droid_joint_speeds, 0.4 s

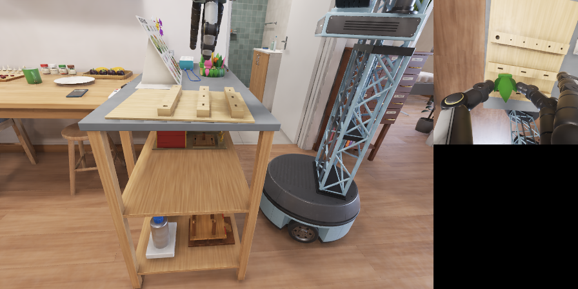R joints -71 46 -22 90 19 44 104, 492 622 1032, 7 3 -100, 47 -88 1, 43, tips 0 -35 175, 30 108 170, 0 31 177, -30 107 171. Torso joints 625. Base. Camera 262 1193 1072, 27 -83 -48, -94 -33 5

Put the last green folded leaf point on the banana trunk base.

[0.53, -0.30, 0.32, 0.13, -0.26, 0.07, -1.36, 0.82, 0.000, 0.000, 0.000, 0.000, -0.015, 0.010, 0.000, 0.000, 0.000, 0.000, 0.000, 0.000, 0.000, 0.000, 0.000, 0.000]
